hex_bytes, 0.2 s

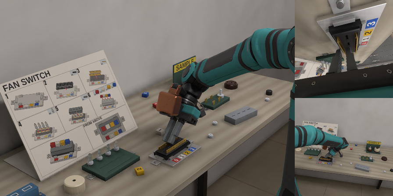R 50 673 1231, -45 73 -52, 76 0 -65, 12. Camera 715, -1 39 92, 100 3 0

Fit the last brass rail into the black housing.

800800800800800800E3B
